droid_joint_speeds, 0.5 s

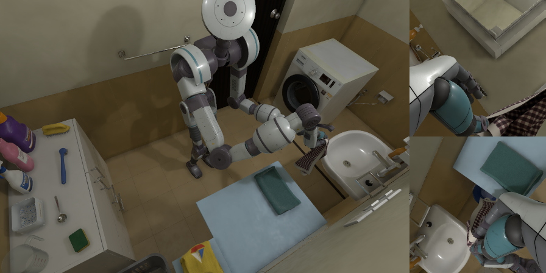R joints 71 12 -41 104 52 -99 161, 718 150 1208, 31 88 -37, 14 -42 -90, 0, tips 20 52 154, 31 64 155, 6 62 154. L joints 13 6 8 109 55 -14 35, 719 254 1023, 75 -66 2, -64 -74 -21, 36, tips 21 -30 153, 30 -86 155, 6 -86 155. Torso joints 534. Base. Camera 754 -751 2055, -40 41 -82, 64 76 6

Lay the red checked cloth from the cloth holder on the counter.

[0.00, 0.00, 0.00, 0.00, 0.00, 0.00, 0.00, 1.00, 0.000, 0.000, 0.000, 0.000, 0.000, 0.000, 0.000, 0.000, 0.000, 0.14, -0.07, -0.02, -0.12, -0.08, -0.02, -0.02, 0.70, 0.000, 0.000, 0.000, 0.000, 0.000, 0.000, 0.000, 0.000, 0.000, 0.000, 0.000, 0.000, 0.000]
